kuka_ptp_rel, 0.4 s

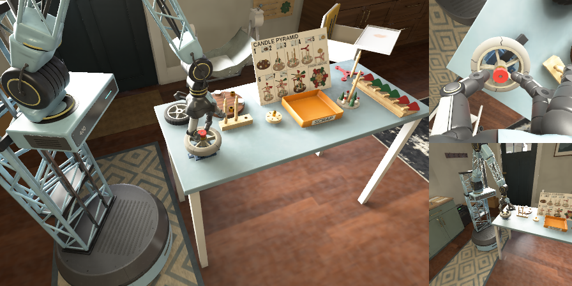R joints 1 29 16 130 -20 23 -35, 531 111 117, 0 0 -100, 38 92 0, 44, tips 0 -35 176, 30 124 157, 0 32 178, -30 120 161. Torso joints 544. Base. Camera 696 -635 803, -11 70 -70, 99 13 -3

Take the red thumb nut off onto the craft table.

PTP_REL {A1 -10.10, A2 -0.81, A3 -11.81, A4 -0.02, A5 15.52, A6 -1.07, A7 34.62}
GRIP(44.5)
SET_ring({ring_x 0.0, ring_y -2.0, ring_z 1.9})
